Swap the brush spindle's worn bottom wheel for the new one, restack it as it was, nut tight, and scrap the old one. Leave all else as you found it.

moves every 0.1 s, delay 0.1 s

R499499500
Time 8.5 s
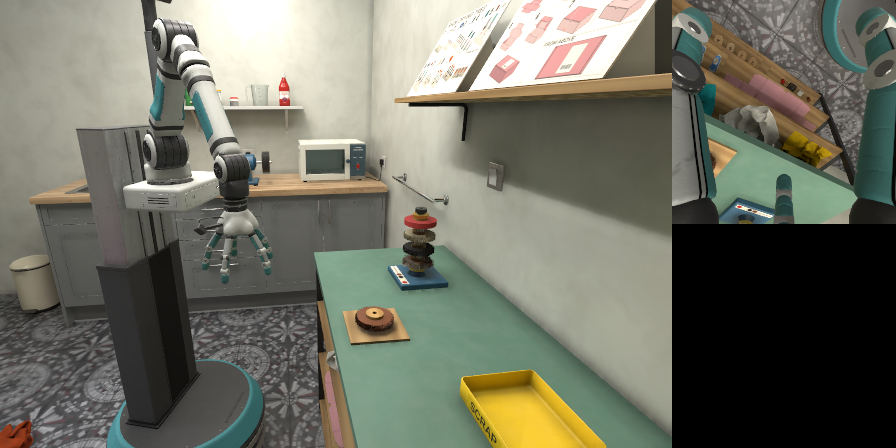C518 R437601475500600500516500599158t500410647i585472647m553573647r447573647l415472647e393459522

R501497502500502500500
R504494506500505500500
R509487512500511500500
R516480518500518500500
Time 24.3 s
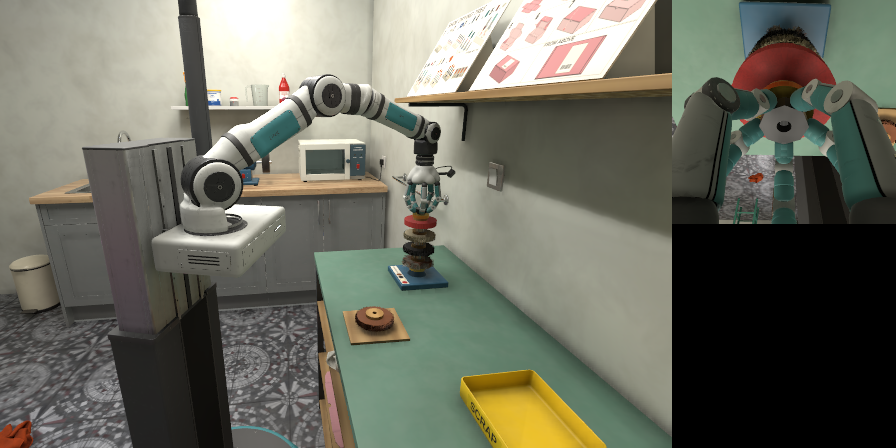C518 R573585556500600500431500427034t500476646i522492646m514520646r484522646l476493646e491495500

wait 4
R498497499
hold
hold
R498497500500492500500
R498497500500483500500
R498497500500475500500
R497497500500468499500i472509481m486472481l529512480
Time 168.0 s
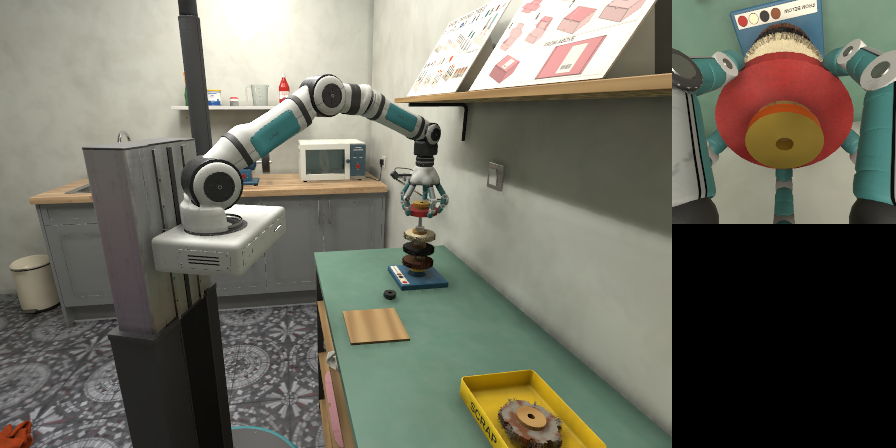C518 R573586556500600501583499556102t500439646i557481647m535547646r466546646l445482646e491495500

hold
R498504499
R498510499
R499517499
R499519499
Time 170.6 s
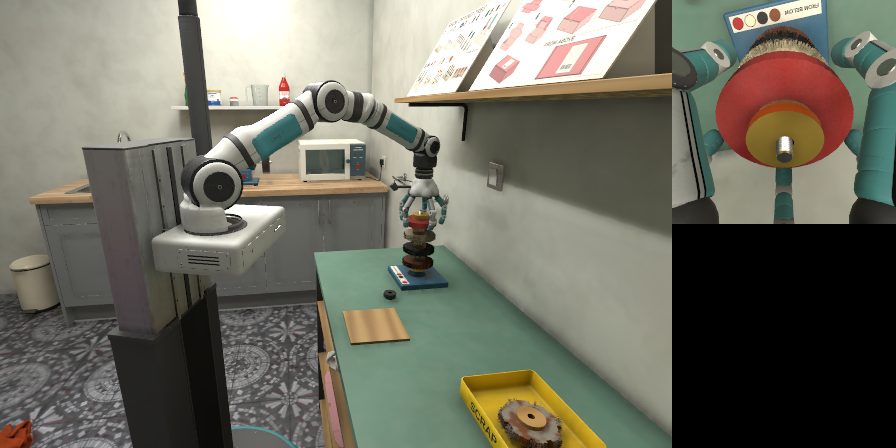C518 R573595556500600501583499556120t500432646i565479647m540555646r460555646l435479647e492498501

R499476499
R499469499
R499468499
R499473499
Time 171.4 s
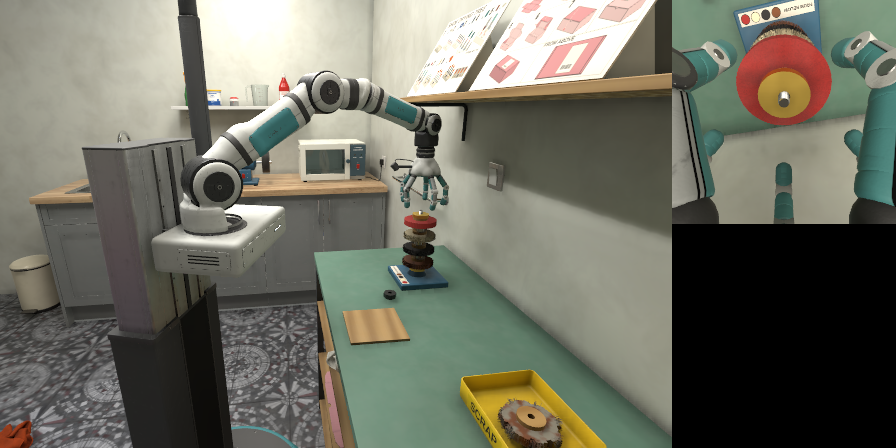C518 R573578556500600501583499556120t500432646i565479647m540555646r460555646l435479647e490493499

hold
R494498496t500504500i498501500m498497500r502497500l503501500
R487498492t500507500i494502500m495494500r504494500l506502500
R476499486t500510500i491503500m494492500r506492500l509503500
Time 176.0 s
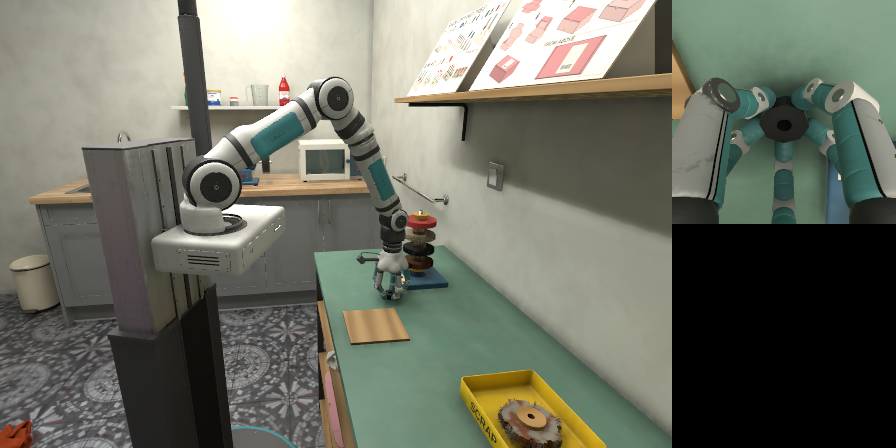C518 R544646520500600500579500561035t500475647i523492647m514521647r484521647l477493647e496497494

Rm486479487
Ri478508487
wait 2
R499494499
R500487499500499500500
R500476500500494500500
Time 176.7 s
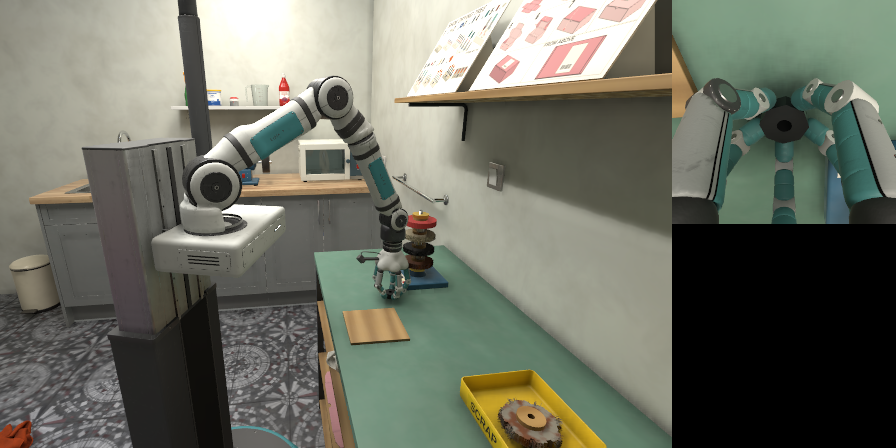C518 R544645520500600500579500561035t500475647i523492647m514521647r485522647l477493646e495497494

R501466502500488500500
R505455507500474500500
R507449510500461500500
R509446511500453500500t500518491i477509487m486478486r515478486l523507487
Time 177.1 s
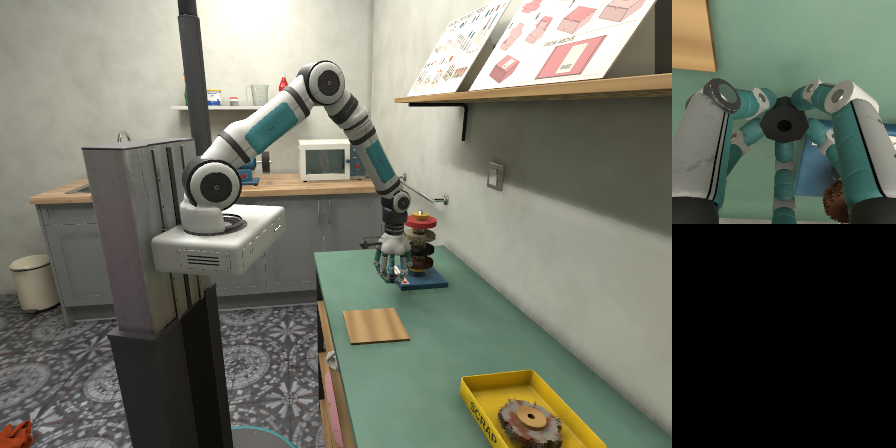C518 R546629522500600500559500581035t500475647i523492647m514521647r485522647l477493646e490488492

R509445511500450500500t500521489i474510484m484475483r516476483l526507484
R510444512500449500500t500523488i472511482m482473481r518474481l529508482
R509444512500450500500t500524487i470512481m482472480r519473480l530509481
R509444512500450500500
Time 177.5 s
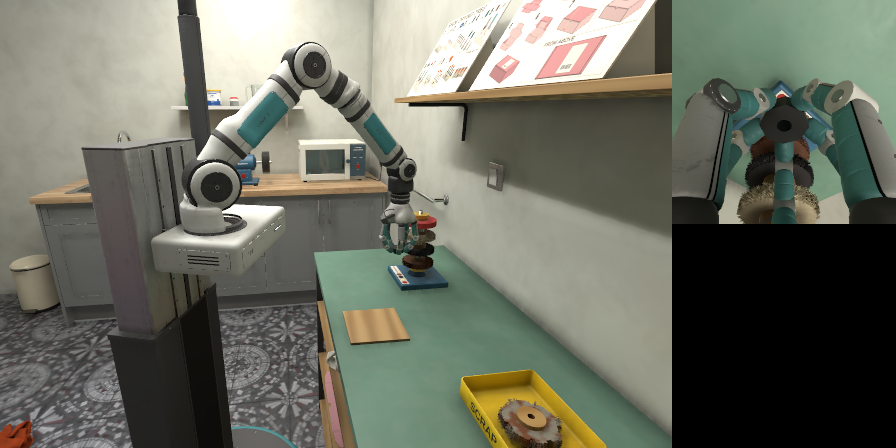C518 R549609527500600500499500600034t500475647i523492647m514520647r485521647l477493646e482479489

R509446513500449500500
R512450515500449500500
R515456519500449500500
R521466526500448500500
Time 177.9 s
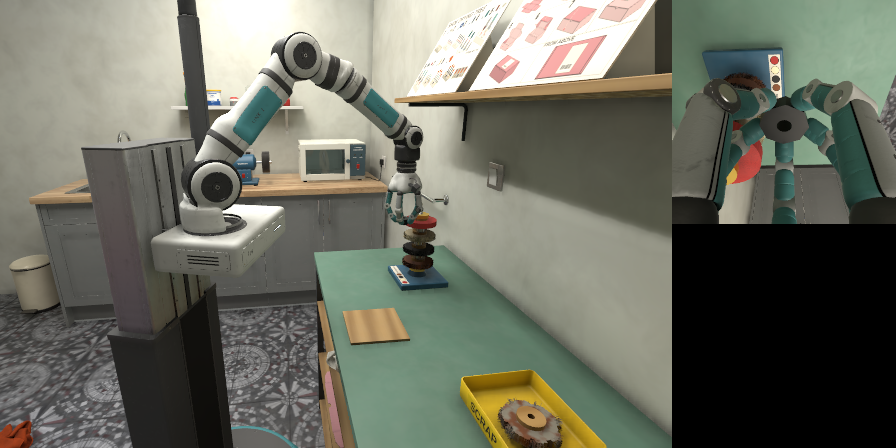C518 R555584534500600500425500566034t500476647i523492647m514520647r485521647l477493646e477474487

R525477532500448500500
R528489536500451500500
R528496536500456500500
R523500529500465500500
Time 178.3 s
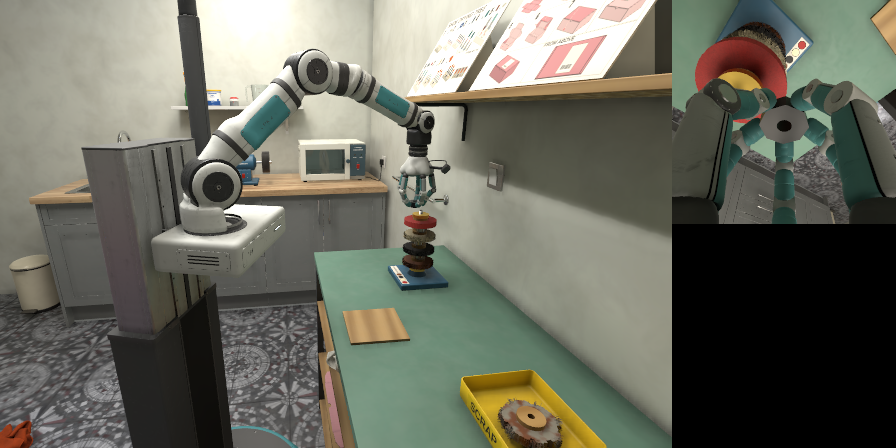C518 R566576548499600500400499499034t500476647i523492647m514520647r485521647l477493646e483482493

R517501521500475499500
R508503510501486499500
R502505503
R500504499500499500500
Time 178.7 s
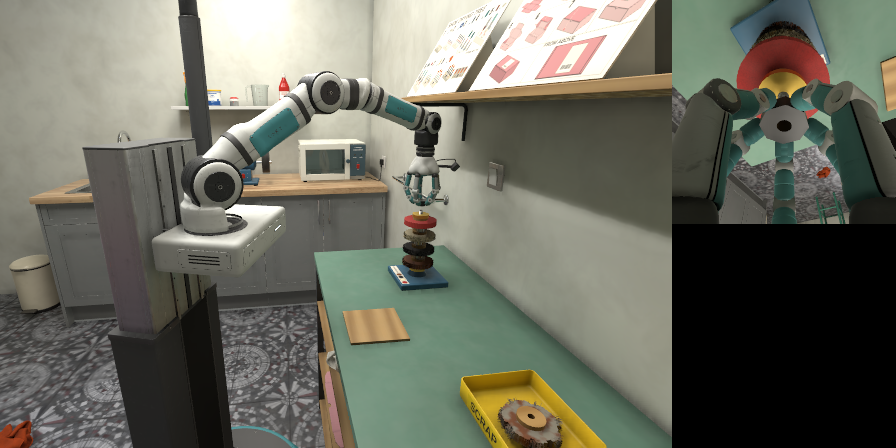C518 R573578556500600500405499468034t500476647i523492647m514520647r485521647l477493646e490493500

Ri471512480r518472480
hold
R498498499501500499500
R498498499
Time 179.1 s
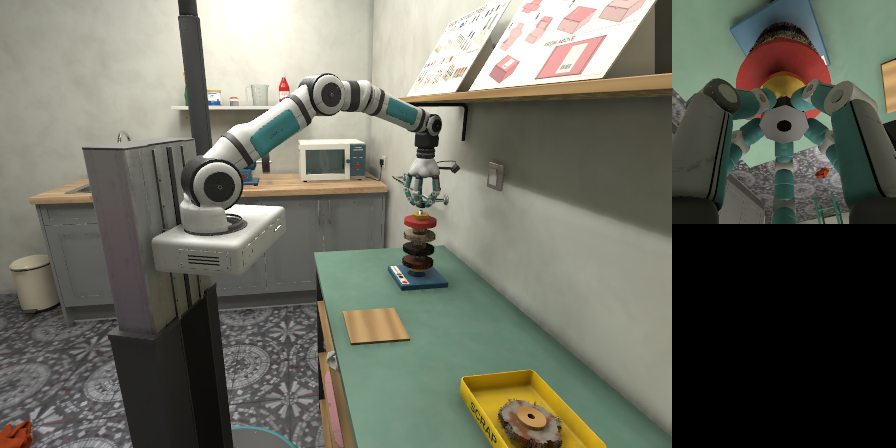C518 R573579556499600499405499467034t500476647i523492647m514520647r485521647l477493646e490495500

hold
hold
R499502499
R498505499
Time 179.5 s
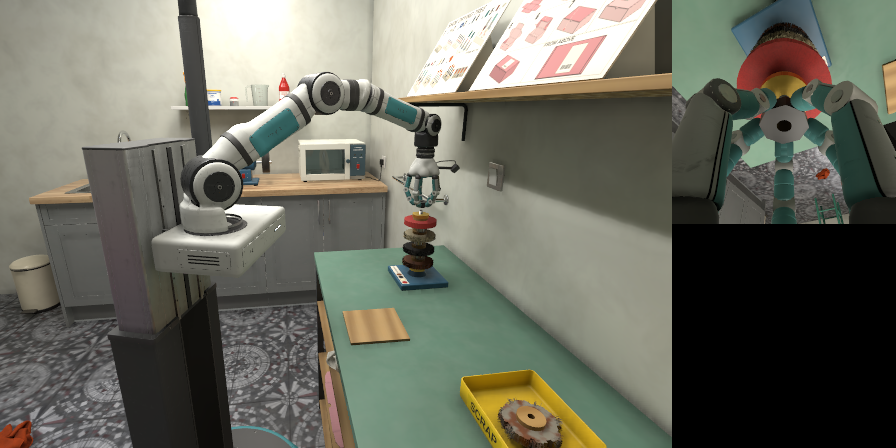C518 R573579556500600500405500467034t500476647i523492647m514520647r485521647l477493646e490494500

R498505498
R498503499
R499503499
R499503499
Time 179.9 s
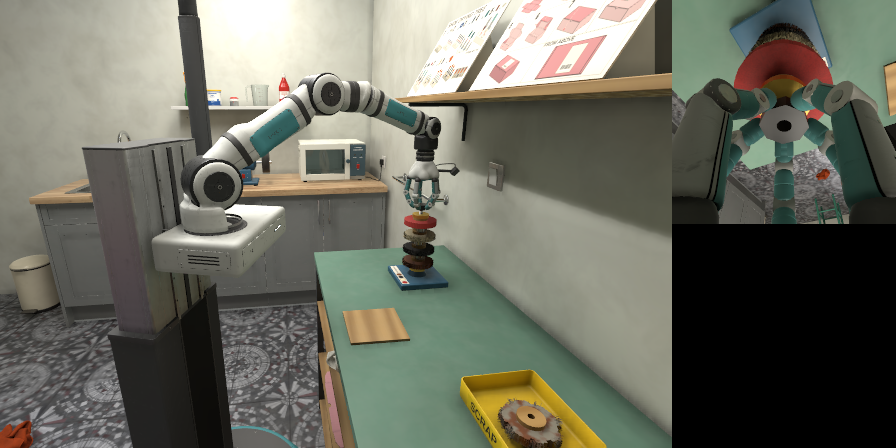C518 R573581556500600500405500467034t500476647i523492647m514520647r485521647l477493646e490494500

R499503499i471513480m483472480r517472480
hold
R498500499
hold
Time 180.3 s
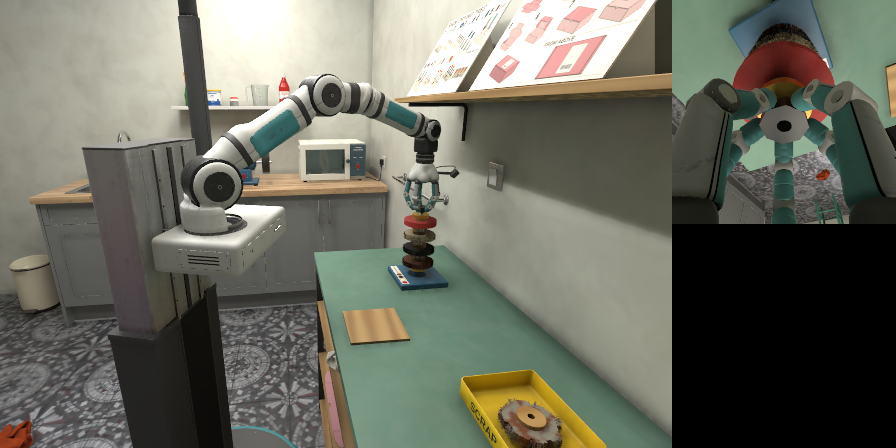C518 R573583556500600500405500467034t500476647i523492647m514521647r484521647l477493646e490495500

hold
R499499499500508500500
R499499499500518500500
R499499499500533500500
R499499499500547500500t500518491i478511487m487478487r513478487l523506487
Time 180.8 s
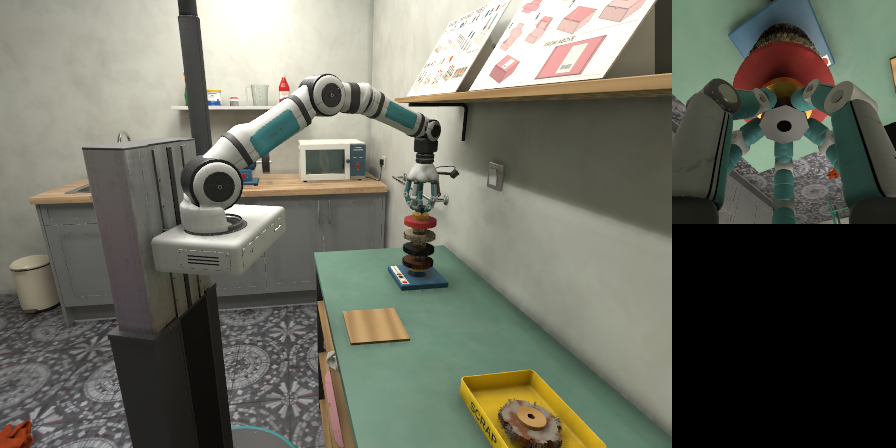C518 R573583556500600500402500479034t500476647i523492647m514520647r484521647l477493646e490495500

R498499499500554500500t500518490m487477486r514478486
R498499498500555500500t500520489i475512484m485475484r515475484l526507484
R498499499500555500500t500523487i472513482m484473481r517473481l529508482
R498499499500555500500i471513481m483472480r518472480l530509481
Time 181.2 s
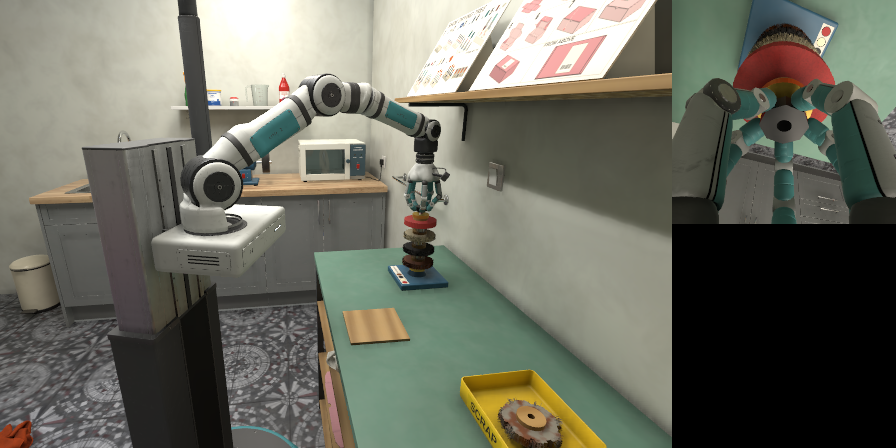C518 R573583556500600500413500550035t500475647i523492647m514521647r484521647l477493646e490495500

R498499499500555500500
R498499499501555500500
R498499499501554500500
R498499499500553500500
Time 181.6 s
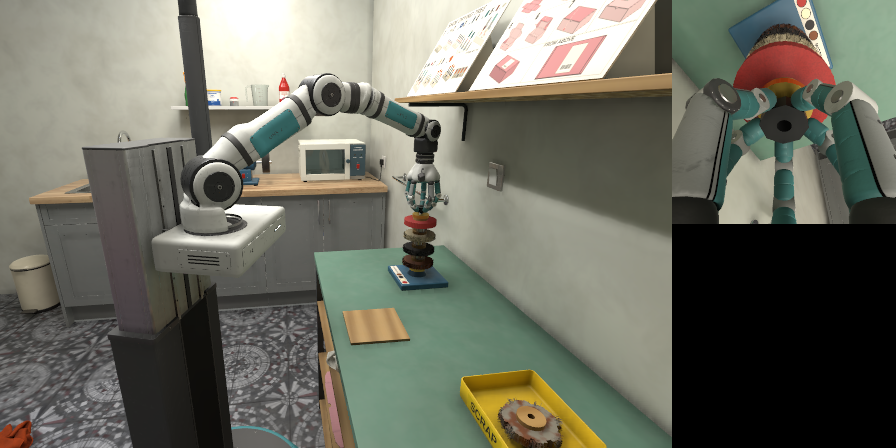C518 R572583556500600500476500597034t500476647i523492647m514520647r484521647l477493646e490494500

R498499499500552500500
R498499499500552500500
R498499499501552500500
R498499500501553500500
